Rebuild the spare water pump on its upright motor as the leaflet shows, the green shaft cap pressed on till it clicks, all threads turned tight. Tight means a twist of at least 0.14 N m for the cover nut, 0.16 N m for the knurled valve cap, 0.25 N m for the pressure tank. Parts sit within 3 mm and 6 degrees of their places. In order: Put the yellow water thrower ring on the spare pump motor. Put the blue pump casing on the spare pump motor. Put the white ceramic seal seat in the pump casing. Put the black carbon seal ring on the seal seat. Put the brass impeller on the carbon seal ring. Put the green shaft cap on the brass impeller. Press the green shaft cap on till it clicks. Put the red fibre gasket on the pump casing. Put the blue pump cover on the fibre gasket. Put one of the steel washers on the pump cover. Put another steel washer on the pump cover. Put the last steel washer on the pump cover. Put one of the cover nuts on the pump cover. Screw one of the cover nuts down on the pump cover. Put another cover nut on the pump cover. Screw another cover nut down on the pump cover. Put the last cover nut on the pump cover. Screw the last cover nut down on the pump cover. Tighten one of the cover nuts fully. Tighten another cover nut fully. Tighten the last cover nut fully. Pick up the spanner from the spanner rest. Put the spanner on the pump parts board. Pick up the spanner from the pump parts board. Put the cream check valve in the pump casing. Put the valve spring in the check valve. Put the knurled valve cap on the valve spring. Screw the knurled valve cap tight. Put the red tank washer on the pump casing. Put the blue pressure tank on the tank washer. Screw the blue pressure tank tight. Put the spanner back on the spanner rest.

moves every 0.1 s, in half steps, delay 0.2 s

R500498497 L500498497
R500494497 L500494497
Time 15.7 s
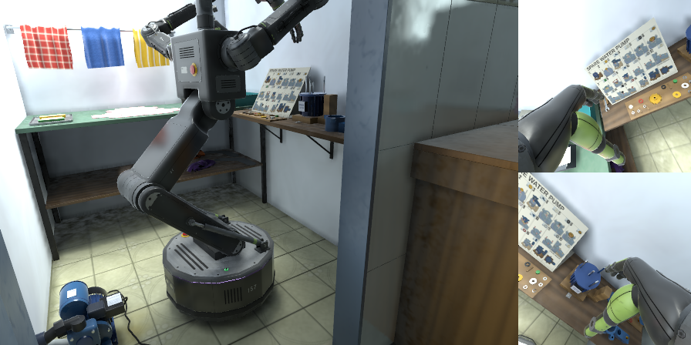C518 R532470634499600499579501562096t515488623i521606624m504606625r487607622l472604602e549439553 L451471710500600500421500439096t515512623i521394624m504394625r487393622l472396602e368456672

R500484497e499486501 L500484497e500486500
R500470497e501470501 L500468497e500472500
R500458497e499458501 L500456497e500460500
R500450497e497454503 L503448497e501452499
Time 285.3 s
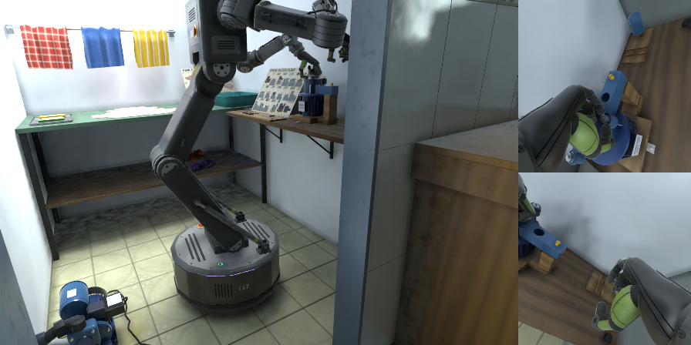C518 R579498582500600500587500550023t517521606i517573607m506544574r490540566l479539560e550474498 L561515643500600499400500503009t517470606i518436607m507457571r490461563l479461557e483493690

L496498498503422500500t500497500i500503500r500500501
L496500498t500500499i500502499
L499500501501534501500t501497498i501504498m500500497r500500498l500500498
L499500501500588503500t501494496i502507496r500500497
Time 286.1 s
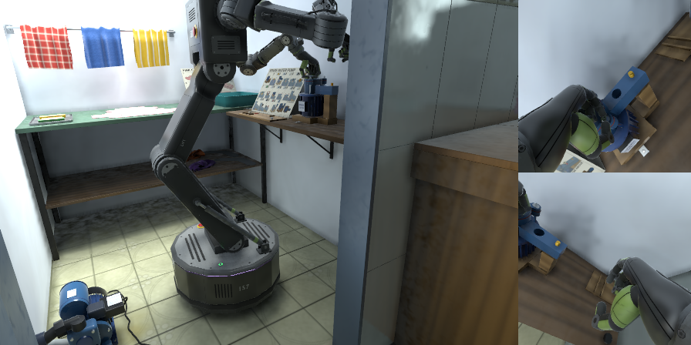C518 R579498582500600500587500550023t517521606i517573607m506544574r490540566l479539560e550474498 L561515643500600500400500498001t518466606i519442607m506456571r490460563l479461557e482492692

L499500499497606500500m500500497r500500497l500500498
L497500497499604501500m500500497l500500498
L497500497500606500500
L497500497500614500500m500500497r500499497l500499498
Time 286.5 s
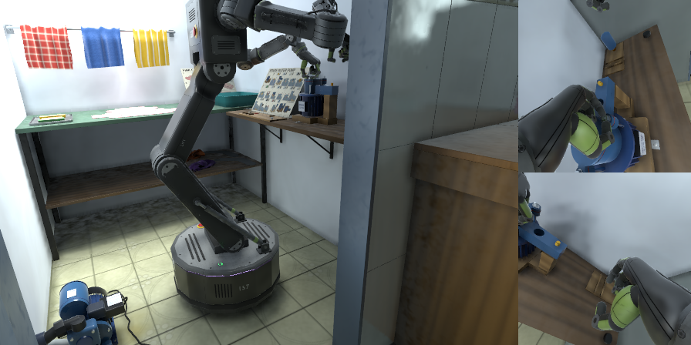C518 R579498582500600500587500550023t517521606i517573607m506544574r490540566l479539560e550474498 L561515642500600500428500570002t519466606i519442607m506456567r490460560l479460555e483486695

L497500497497600500500
L496500498497558500500
Lm500499498r500499499l500499498
hold
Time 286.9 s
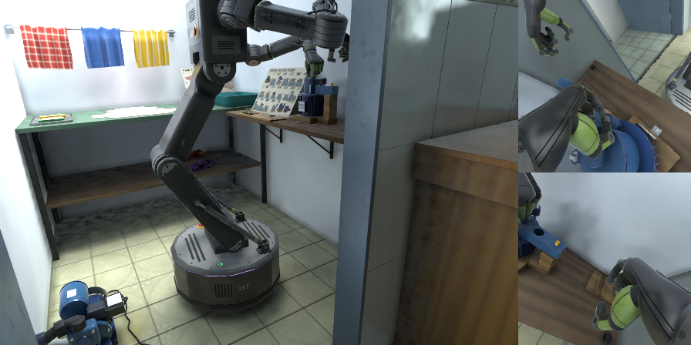C518 R580498582500600500587500550023t517521606i517573607m506544574r490540566l479539560e550474498 L562515642500600500492500600002t519466606i518442607m506456564r490459557l478459552e494482688

hold
Lt499494497r499499499
Lt500496498i501504498r500499500
L496500501500502500500t500499500i500501500r500500501
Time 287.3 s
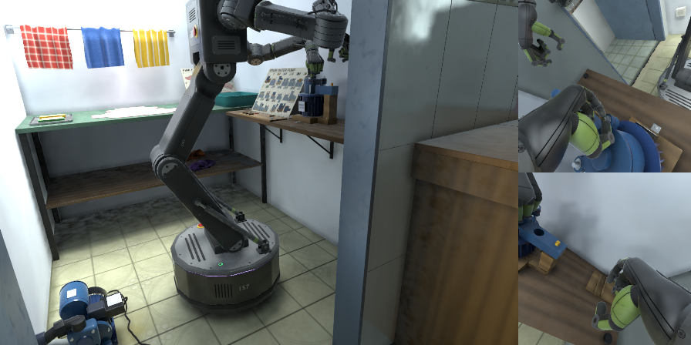C518 R580498582500600500587500550023t517521606i517573607m506544574r490540566l479539560e550474498 L562515642500600500495500600002t519466606i518442607m506455563r490458556l478458551e494482688

L496500501500486500500t500502500i500498500r500501500
L496500504501440501500t500504501i500496500
L496500504503402500500t500504499
L494500503501390499500e436530533
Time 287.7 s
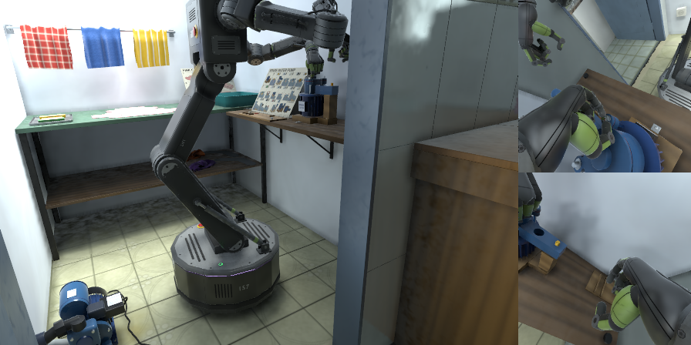C518 R580498582500600500587500550023t517521606i517573607m506544574r490540566l479539560e550474498 L562515642500600500486500599004t519467606i519441607m506455562r490458557l478458551e491483690

L496500501499390499500t500501500i499498501m500501502r500500502l501501502e451544509
L496498501499392499500i499498501m500501504r500500504l501501503
L496498501501392499500t499500501m500500506r500501505l501501504
L497500500501388499500m500500506r500501505l501501504e512530471
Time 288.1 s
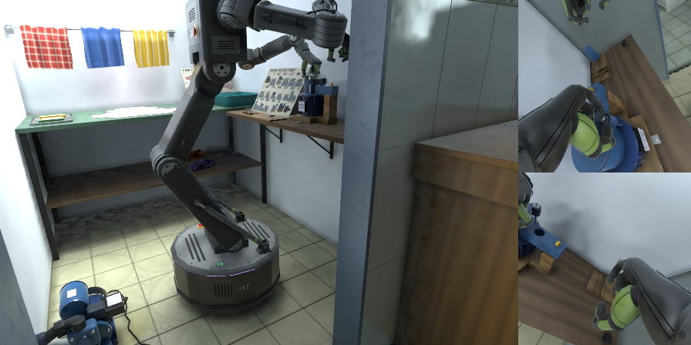C518 R579498582500600500587500550023t517521606i517573607m506544574r490540566l479539560e550474498 L561515642499600500420500559009t519470606i518437607m506456563r490459557l478459552e480490694

L496500498501384499500t499496500i500504501m500500508r500500506l501502506
L496500498501382499500t499495500
L496500498503386500500t500495500
L496500498501422501500i500503500
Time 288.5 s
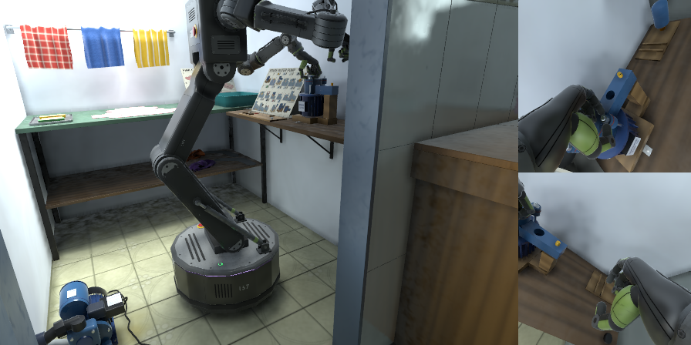C518 R579498582500600500587500550023t517521606i517573607m506544574r490540566l479539560e550474498 L560515643500600499402500481006t518469607i518438608m506457572r491460564l479461558e486496685

L497500497501472501500
L500502500501536501500t500502499i500502499
L500502500500588503500t500498498i501505498m500500498r500500499l500499499
L499502501500614503500t501494496i502508496m500500497r500500497l501500497e446474572
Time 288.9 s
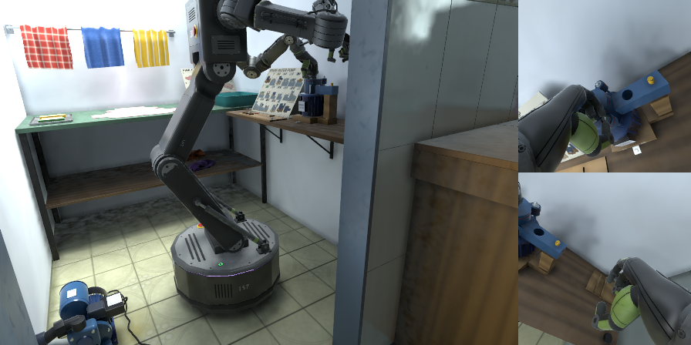C518 R580498582500600500587500550023t517521606i517573607m506544574r490540566l479539560e550474498 L561515642501600500414501449003t518467607i518441608m506456574r490459566l479461560e489498681

L497500500499620501500t501492496m500500497
L497500497499614501500i501507497m500500497r500500497l501499497
L497498497497608500500t500496499i500504498m500500497r499500497l501499497e490464531
L499498499497606500500i500505499m500500497
